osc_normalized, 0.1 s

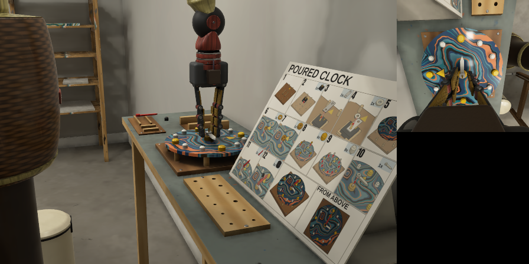R 573 -21 76, 0 0 -100, -100 0 0, 24. Base. Camera 200 -1029 369, 31 91 -27, 95 -32 -1

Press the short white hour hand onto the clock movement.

[0.001, -0.001, -0.004, 0.000, 0.000, 0.000, 0.63, 0.000, 0.000, 0.000]
